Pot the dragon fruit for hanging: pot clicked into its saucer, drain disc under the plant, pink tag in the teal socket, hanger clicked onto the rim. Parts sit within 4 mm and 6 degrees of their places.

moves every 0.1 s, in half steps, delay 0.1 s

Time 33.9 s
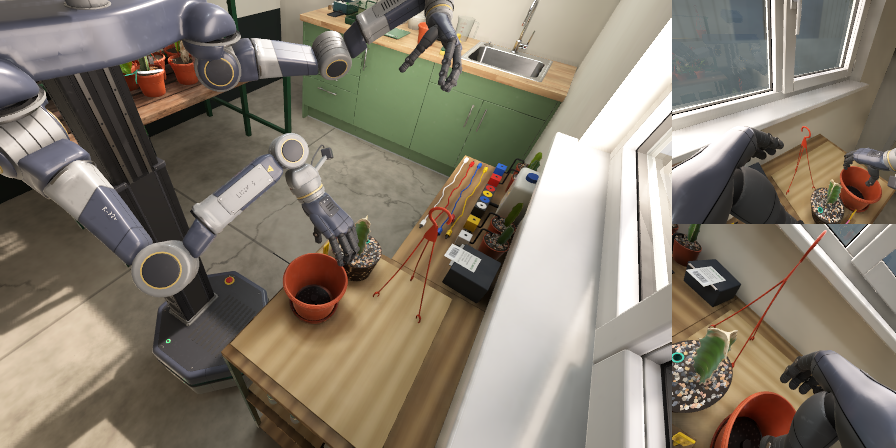C547 R511634364500600493581496441068t515506624i521588626m504588626r488589622l472591608e439612333 L554567433455578456440510579096t515512623i521394624m504394625r487393622l472396602e501577477

R550442547507530498500
R550468547504530499500
R549496545504528499500
R540514533505522497500
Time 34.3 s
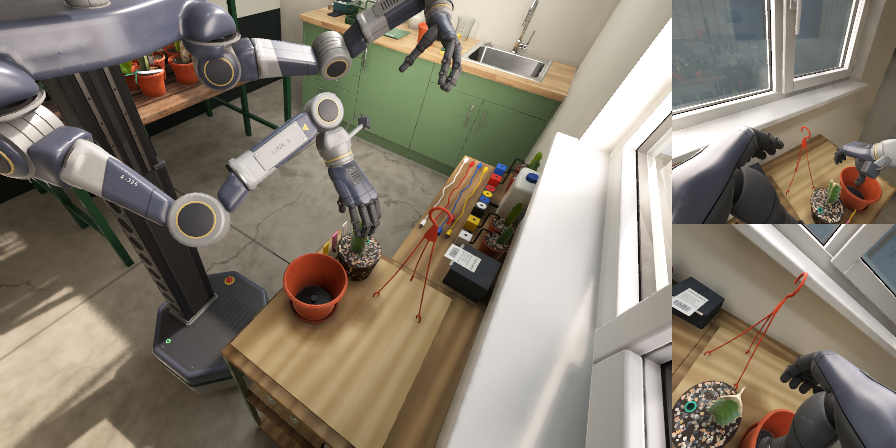C547 R521625373499600497567498426068t515505624i521588626m504588626r488589621l472591609e447602346 L554567433455578456440510579096t515512623i521394624m504394625r487393622l472396602e501577477

R524518522503516499500
R510512509
R500502500501502498500
hold
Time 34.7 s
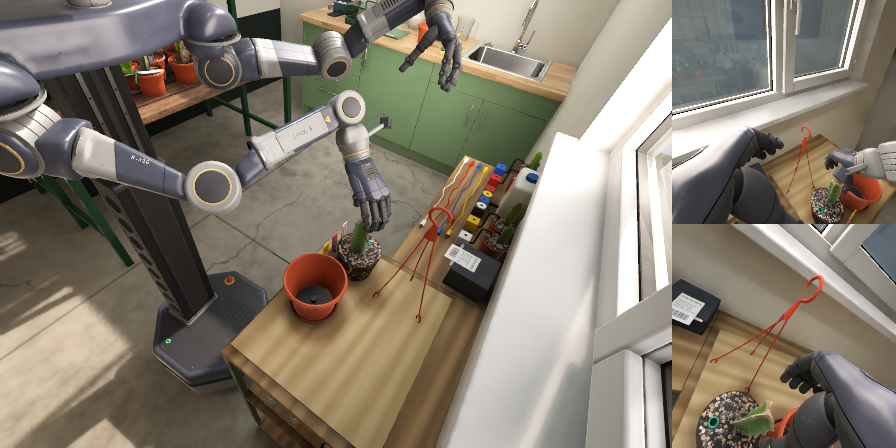C547 R528628379499600500558500418068t515505624i521588626m504588626r488589621l472591609e450597358 L554567433455578456440510579096t515512623i521394624m504394625r487393622l472396602e501577477

hold
R496520501t500505500i500497500m500496500r500496500l500495501
R496540501501502498500t500506500i500496500m500495500r500495500l500494501
R496550501t500506500i500496500m500495500r500495500l500495500
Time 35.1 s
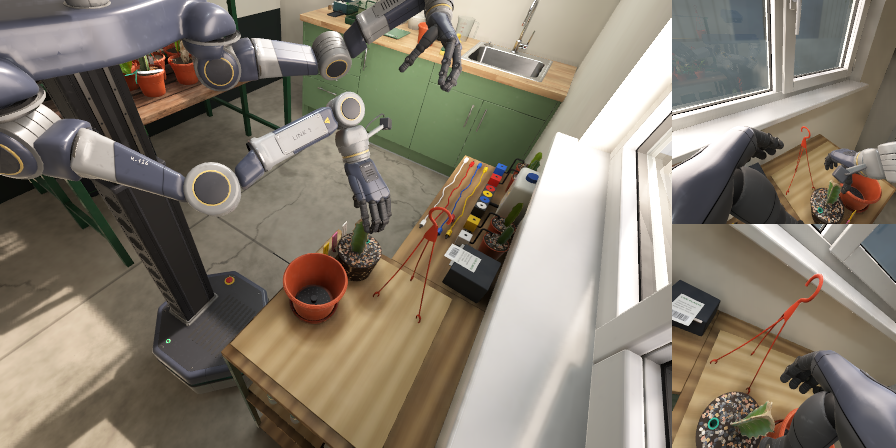C547 R528631379500600500557500418064t515508624i521587626m504586626r488587621l473588609e449600357 L554567433455578456440510579096t515512623i521394624m504394625r487393622l472396602e501577477

R494550498t500505500i500496500m500495500r500495500l500496500
R494546498t500504500i500496500m500495500r500495500l500496500
R496538499t500504500i500495500m500494500r500495500l500496500
R496522499t500504500i500495500m500494500r500495500l500496500
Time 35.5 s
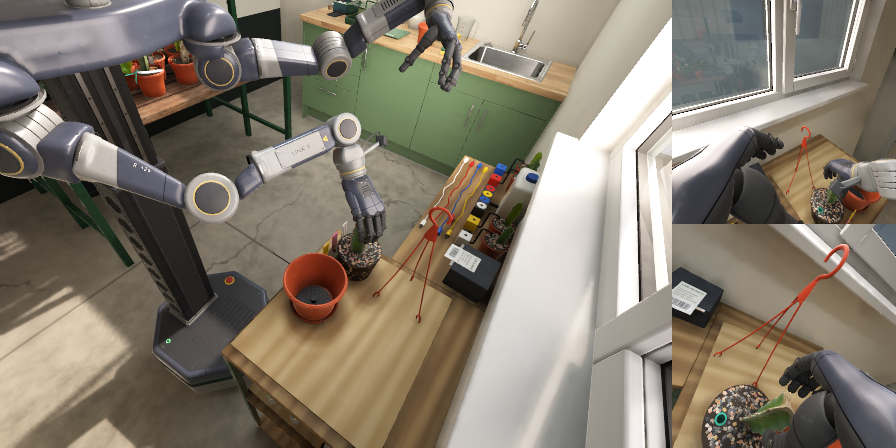C547 R528641379500600500557500418052t515514624i521582626m504580626r488580622l473582609e447605357 L554567433455578456440510579096t515512623i521394624m504394625r487393622l472396602e501577477

R496506499500500500500t500504500i500495500m500494500r500495500l500496500
R496498499t500504500i500495500m500494500r500495500l500496500
Rt500504500i500494500m500494500r500495500l500496500
Rt500504500i500494500m500494500r500495500l500496500
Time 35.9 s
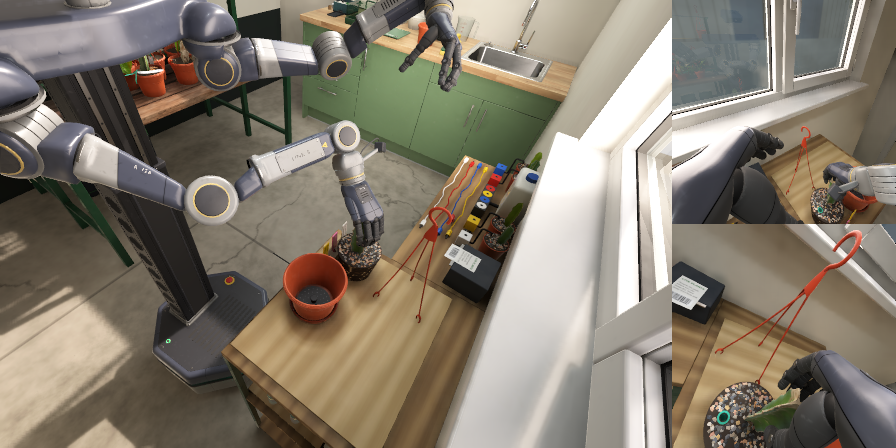C547 R528643379500600500557500418041t515518624i521575626m504572626r488574622l473577609e447605357 L554567433455578456440510579096t515512623i521394624m504394625r487393622l472396602e501577477

Rt500504500i500494500m500494500r500495500l500496500
Rt500504500i500494500m500494500r500495500l500496500
Rt500504500i500494500m500494500r500495500l500496500
Rt500504500i500494499m500494499r500495500l500495500
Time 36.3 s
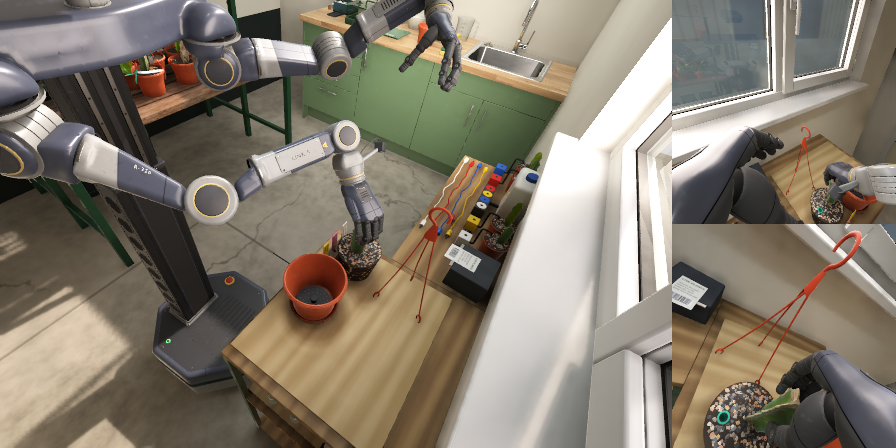C547 R528643379500600500557500418030t515522624i521568626m504565626r488569622l473572609e447605357 L554567433455578456440510579096t515512623i521394624m504394625r487393622l472396602e501577477

Rt500499500i500494500m500494500r500495500l500495500
Rt500499500i500494500m500494500r500495500l500495500
Ri500494500m500495500r500495500l500495500
Ri500492499m500494499r500495500l500495500
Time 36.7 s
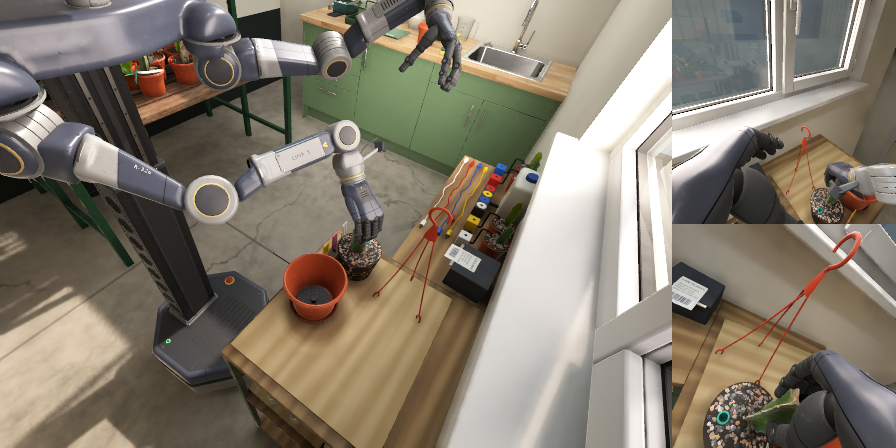C547 R528643379500600500557500418023t515522625i521563626m504557626r488561622l473565609e447605357 L554567433455578456440510579096t515512623i521394624m504394625r487393622l472396602e501577477

Ri500492499m500494499r500495500l500495500
Ri499492499r500495500l500495500
Ri499492499r500495500l500495500
Rt500509499i499496498m500499499r500493500l500491500
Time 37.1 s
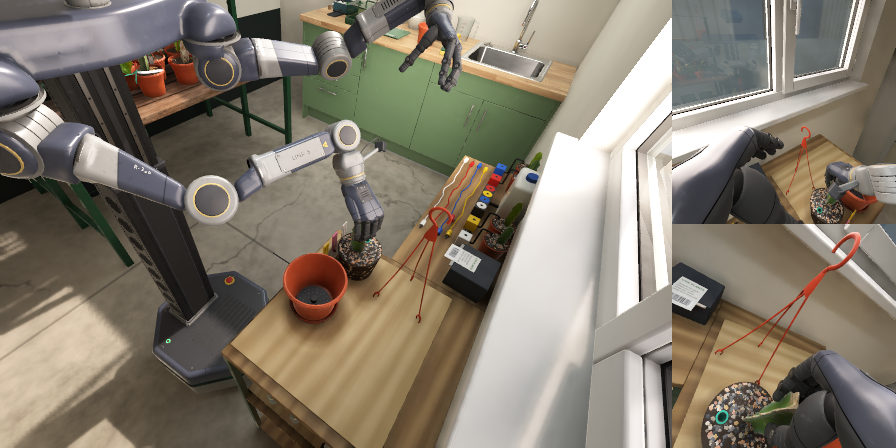C547 R528643379500600500557500418021t515519625i521558627m504553626r488555622l473559609e447605357 L554567433455578456440510579096t515512623i521394624m504394625r487393622l472396602e501577477

Rt500516497i499494497m500498499
Rt501522495i499490496m501496498
Rt500521495i499488495m501494497
Ri499486495m501492496r500498500l500498500
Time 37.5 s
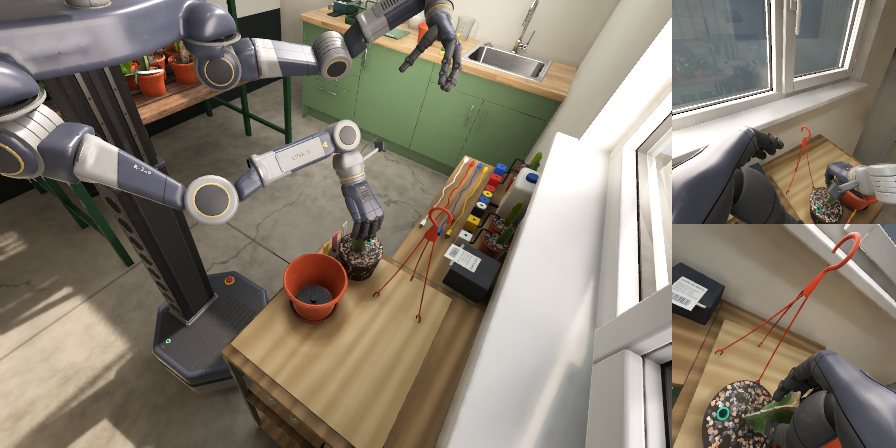C547 R528643379500600500557500418019t516523624i521559626m503555626r488549622l473551610e447605357 L554567433455578456440510579096t515512623i521394624m504394625r487393622l472396602e501577477

Rm501491496
R496498501500498500500r500499500
R496492501500490500500
R496482499502482501500e501496477
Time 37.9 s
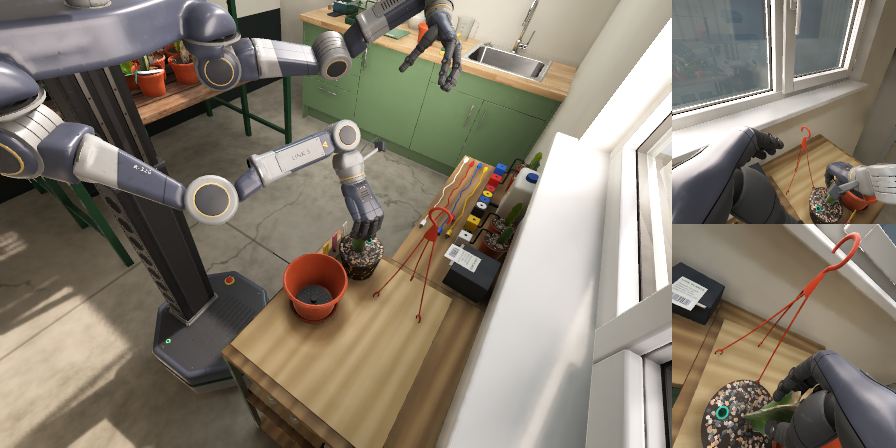C547 R528643379500600500558500418019t516523625i522559626m504555626r488548622l473549610e447605357 L554567433455578456440510579096t515512623i521394624m504394625r487393622l472396602e501577477

R497472497502478501500t499517496i499487496
R499464497501474498500t499519495
R499458497501472498500
R499456496501470498500
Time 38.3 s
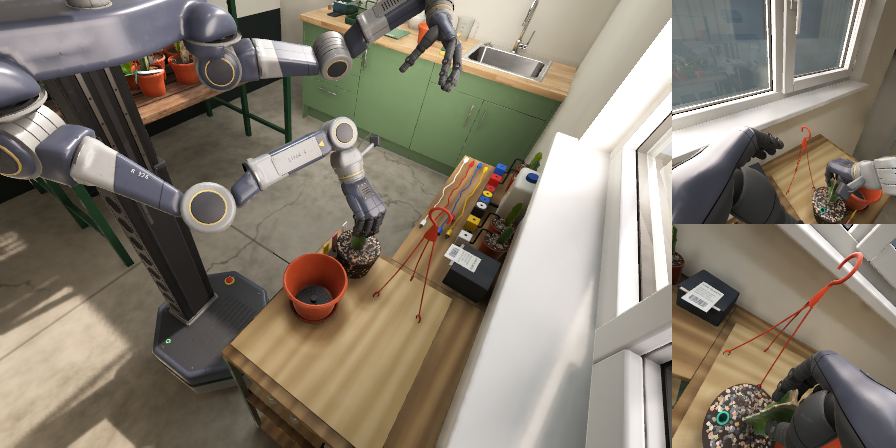C547 R528639379500600500569500428018t516523625i522558626m504555626r488548622l473549610e447605352 L554567433455578456440510579096t515512623i521394624m504394625r487393622l472396602e501577477

R502456494501466498500m501490495
R502458492500464500500
R503456490502464501500
R503456490503464499500
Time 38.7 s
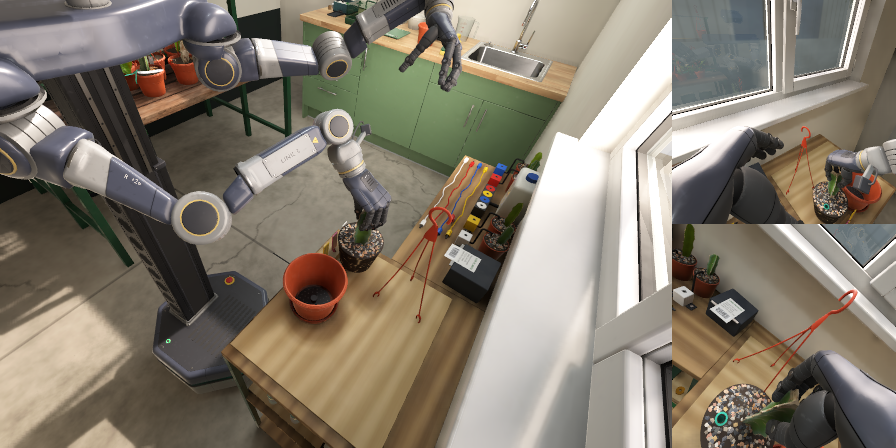C547 R529630377500600500587500450018t515523624i523558627m504555627r488548622l473549610e446604344 L554567433455578456440510579096t515512623i521394624m504394625r487393622l472396602e501577477

R505458491501464498500
R505458491500464500500
R503458490502464501500
R500458492503462499500
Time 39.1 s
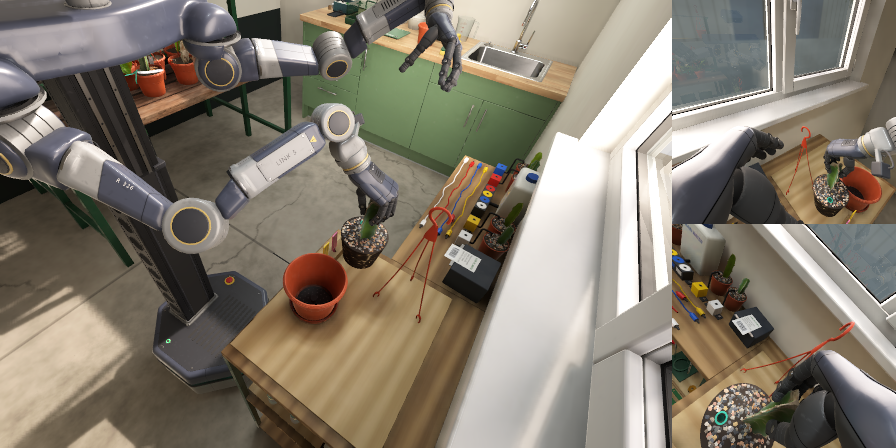C547 R531623376500600500596500473018t515523624i523558627m504555627r488548622l473549610e446602340 L554567433455578456440510579096t515512623i521394624m504394625r487393622l472396602e501577477

R501460490501462498500e501480477
R499462489500464500500
R495466488500464500500
R493468489502464501500
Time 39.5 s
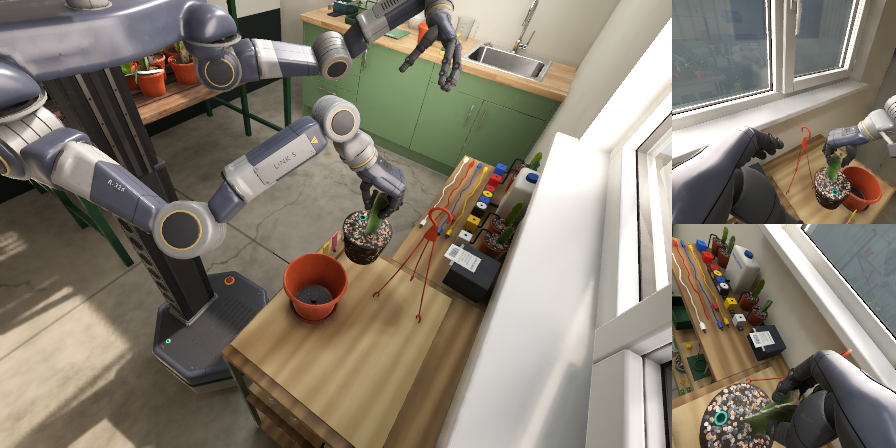C547 R532615374500600500600500501018t515523624i523558627m504555627r488548622l473549610e446599335 L554567433455578456440510579096t515512623i521394624m504394625r487393622l472396602e501577477

R491470489502464501500t501519495
R488470490500464500500
R485474487500464500500
R483478486502464501500
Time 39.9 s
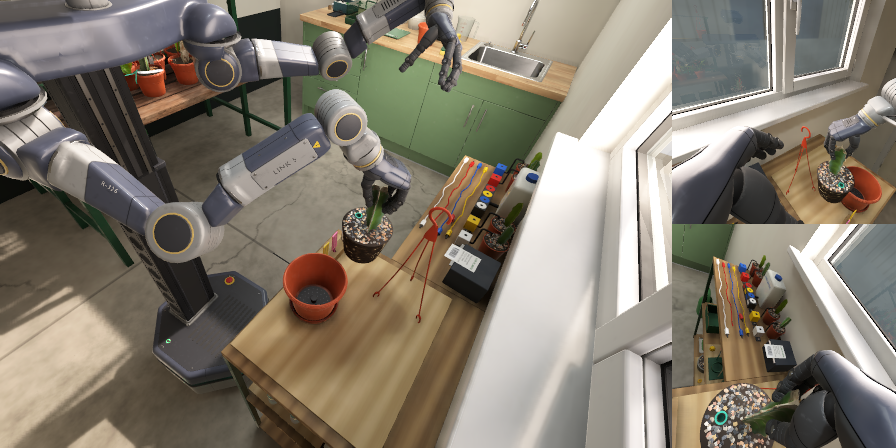C547 R531610371500600500596500528018t516523624i523558627m504555627r488548622l473549610e445597332 L554567433455578456440510579096t515512623i521394624m504394625r487393622l472396602e501577477

R479480485502464501500
R477482487500464500500
R475484486500462500500
R473488485500462500500
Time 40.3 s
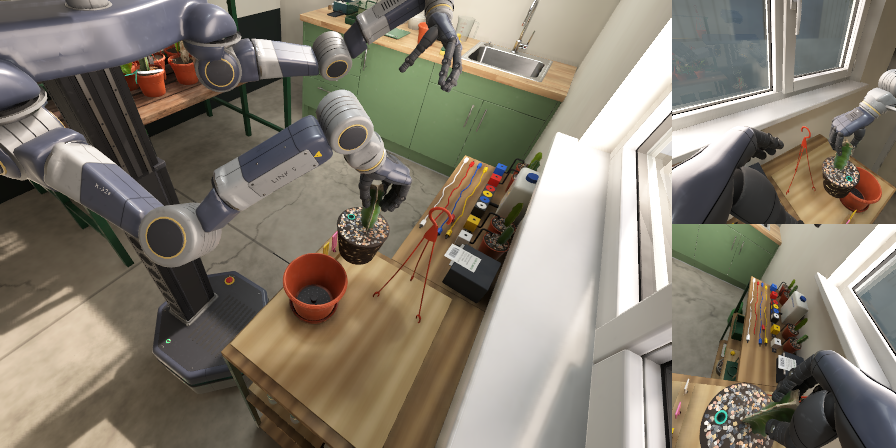C547 R527606368500600501583499556018t516523624i523558627m504555627r488548622l473549610e444595329 L554567433455578456440510579096t515512623i521394624m504394625r487393622l472396602e501577477

R471490485500464500500
R469492484500464500500
R466494483500464500500e497490489
R463496484499464502500e495490488
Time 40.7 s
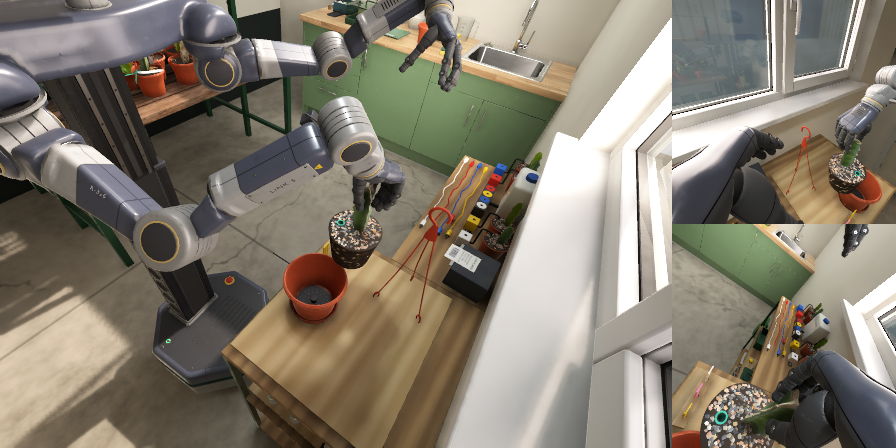C547 R522605365500600501564499577018t516523624i523558627m504555627r488548622l473549610e443595327 L554567433455578456440510579096t515512623i521394624m504394625r487393622l472396602e501577477

R461498484499464502500e496494492
R461498484502464501500e496496492
R461498484502464501500t501518496i498487495m501489494
R462500482499464502500
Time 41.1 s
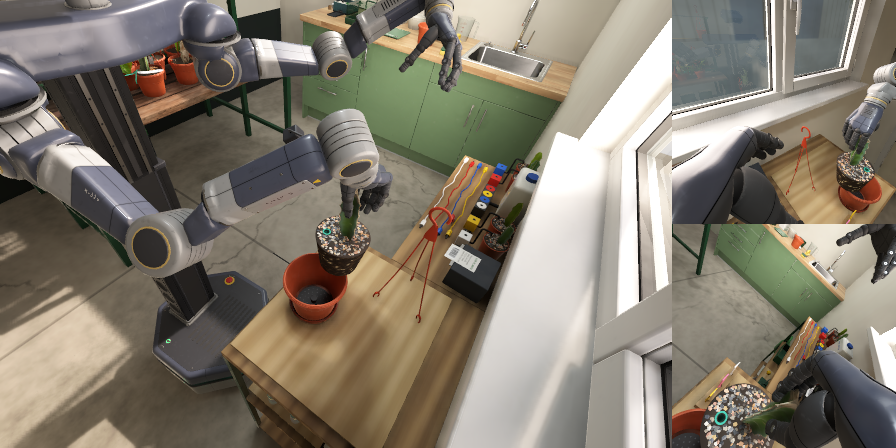C547 R514606361500600501541499591018t516523624i523558627m504555627r488548622l473549610e442595324 L554567433455578456440510579096t515512623i521394624m504394625r487393622l472396602e501577477

R462500482499462502500
R461498484500464500500
R463498484500466500500
R465498485499468502500
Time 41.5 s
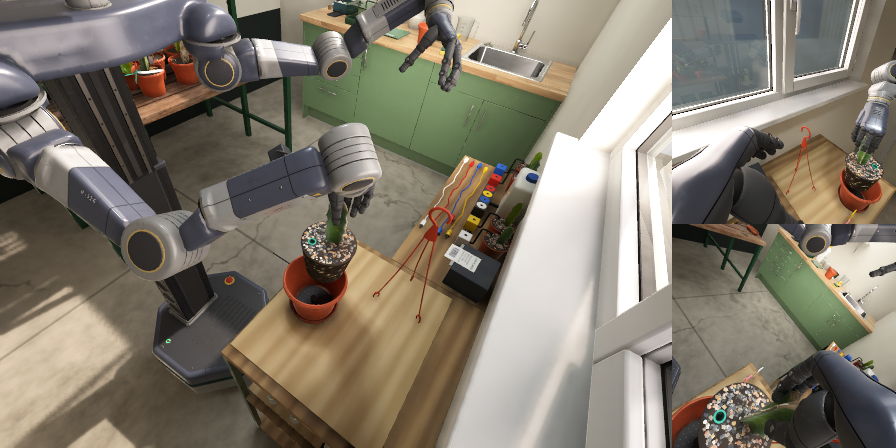C547 R507607358500600501514499599018t517523625i523557626m505554626r488548622l473549610e442595323 L554567433455578456440510579096t515512623i521394624m504394625r487393622l472396602e501577477

R469498486499472502500e497484491
R474496490500478500500e496482486
R482496492500484500500e497484491
R485496495500490500500t499520495e500486494
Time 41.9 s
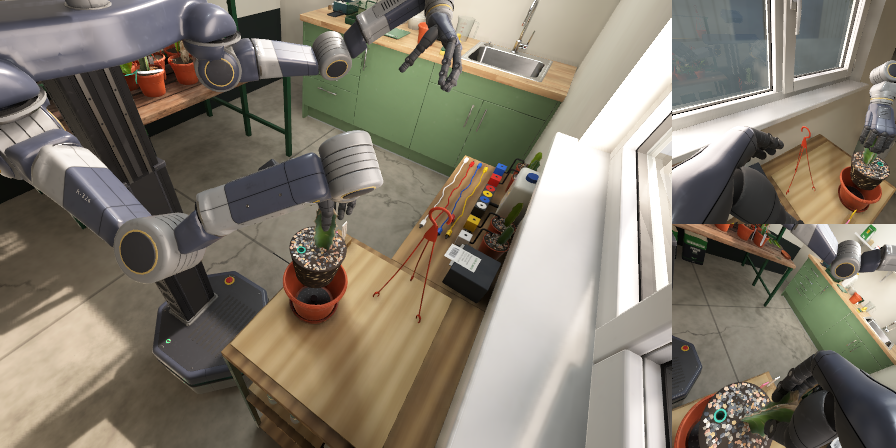C547 R502607355500600501495499600018t517523625i523557626m505554626r488548622l473549610e441592321 L554567433455578456440510579096t515512623i521394624m504394625r487393622l472396602e501577477

R490496497499494502500e501488498
Re502492501
hold
hold
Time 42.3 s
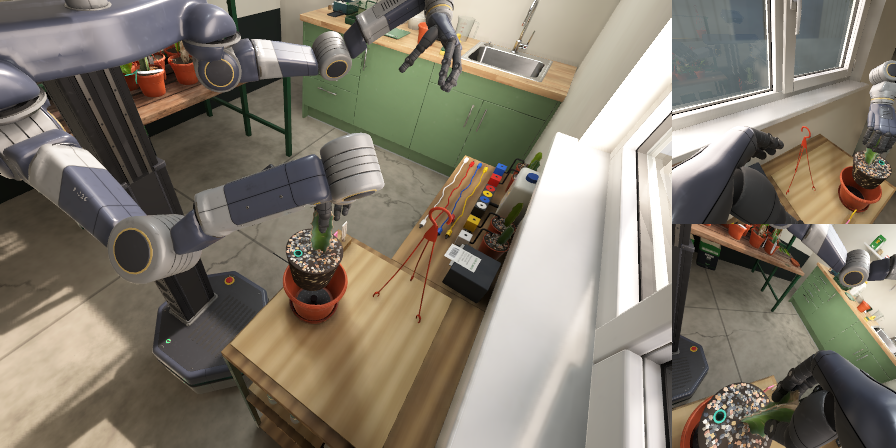C547 R501608354499600501491499600018t517523625i523557626m505554626r488548622l473549610e440592320 L554567433455578456440510579096t515512623i521394624m504394625r487393622l472396602e501577477

R496496501498500499500i498488495m500491495
hold
R496510501499498497500m500490494e495500496
R496536499501494496500e490510491
